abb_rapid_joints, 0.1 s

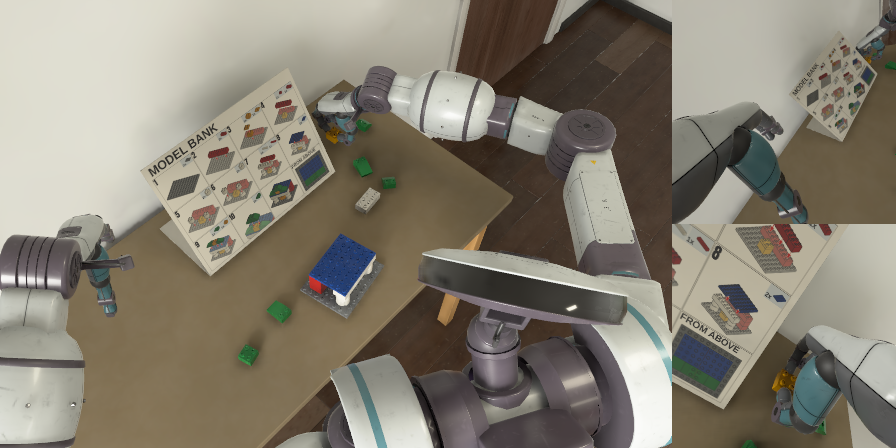R joints 122 25 -91 77 71 -52 26, 930 23 44, 0 0 -100, 85 53 0, 13, tips 24 34 133, 26 81 135, 9 55 81. L joints 111 108 -48 122 98 -75 18, 498 552 332, 0 0 -100, -100 0 0, 119, tips 22 14 152, 30 -130 154, 6 -130 154. Torso joints 287. Base. Camera -93 308 1240, 53 -15 -84, -28 -96 0
T_ROB_R: MoveAbsJ [121.6,25.3,-91.5,77.4,71.3,-51.5,26.4], vmax, fine, tool0;
T_ROB_R: g_MoveTo 13.0;
T_ROB_R: Set_thumb [24.3,34.3,132.9];
T_ROB_R: Set_index [25.9,80.7,135.0];
T_ROB_R: Set_middle [8.6,54.6,81.2];
T_ROB_L: MoveAbsJ [110.9,108.2,-48.1,122.1,97.6,-75.3,18.3], vmax, fine, tool0;
T_ROB_L: g_MoveTo 119.0;
T_ROB_L: Set_thumb [21.5,13.5,151.9];
T_ROB_L: Set_index [29.9,-129.7,153.6];
T_ROB_L: Set_middle [5.8,-130.2,154.5];
Set_torso [286.9];
Set_base [0.0,0.0,0.0];

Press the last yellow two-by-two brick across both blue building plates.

T_ROB_R: MoveAbsJ [122.3,31.0,-89.9,84.0,78.6,-51.8,14.8], vmax, fine, tool0;
T_ROB_R: g_MoveTo 0.0;
T_ROB_R: Set_thumb [25.2,46.0,128.3];
T_ROB_R: Set_index [28.0,67.7,129.4];
T_ROB_R: Set_middle [8.6,54.6,79.9];
T_ROB_L: MoveAbsJ [110.9,108.1,-48.0,122.2,97.5,-75.5,18.5], vmax, fine, tool0;
